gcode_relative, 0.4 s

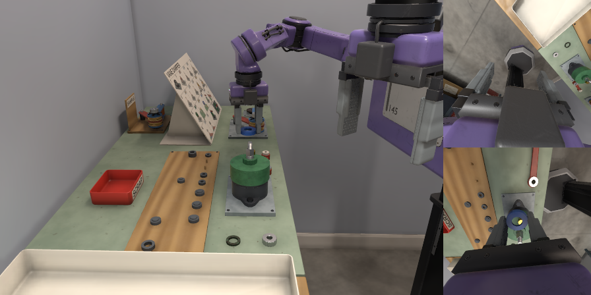R 433 -223 162, 0 0 -100, -100 6 0, 43. L 374 282 333, 0 1 -100, 38 -92 0, 94. Base. Camera 616 648 500, -11 -91 -41, -99 14 -3

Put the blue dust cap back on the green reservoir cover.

T1 G91 G1 X6.1 Y41.7 Z-3.3 A0.0 B0.4 C5.4 S33.6
